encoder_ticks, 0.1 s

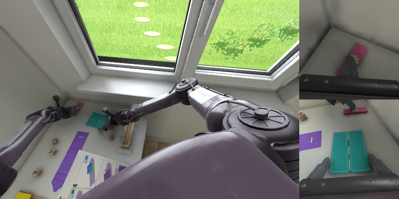R joints 56 25 -104 79 -1 -21 -106, 551 52 777, 55 53 -64, 70 -72 0, 99. L joints 60 21 -84 34 -23 -3 -104, 749 205 782, 62 -20 -76, -31 -95 0, 0. Torso joints 771. Base. Camera 120 -37 1473, 51 -30 -81, -50 -86 0
2680,2327,864,2948,2041,1815,842,99,2729,2283,1089,2437,1785,2016,869,0,771,0,0,2048

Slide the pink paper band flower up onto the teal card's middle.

2680,2327,865,2948,2041,1815,842,95,2718,2307,1091,2490,1785,1988,877,0,771,0,0,2048
